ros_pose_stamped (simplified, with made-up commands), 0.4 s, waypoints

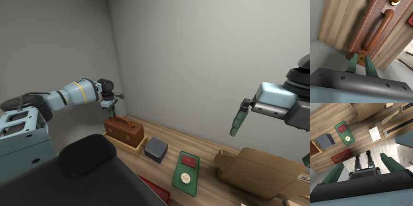R 360 -44 469, 0 0 -100, 0 -100 0, 110. L 360 632 232, 0 0 -100, -88 -47 -1, 23. Base. Camera 94 56 658, 67 53 -51, 62 -78 0
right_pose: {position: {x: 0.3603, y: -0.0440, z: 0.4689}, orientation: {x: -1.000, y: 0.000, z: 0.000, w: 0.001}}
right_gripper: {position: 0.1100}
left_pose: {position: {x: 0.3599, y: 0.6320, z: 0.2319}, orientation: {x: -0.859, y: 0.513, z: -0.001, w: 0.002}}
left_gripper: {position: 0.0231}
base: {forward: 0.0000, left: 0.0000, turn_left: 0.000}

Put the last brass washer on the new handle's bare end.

right_pose: {position: {x: 0.3603, y: -0.0440, z: 0.4687}, orientation: {x: -1.000, y: 0.000, z: 0.001, w: 0.001}}
left_pose: {position: {x: 0.3540, y: 0.6420, z: 0.2203}, orientation: {x: -0.858, y: 0.513, z: -0.001, w: 0.002}}
left_gripper: {position: 0.0000}
base: {forward: 0.0000, left: -0.0001, turn_left: 0.000}
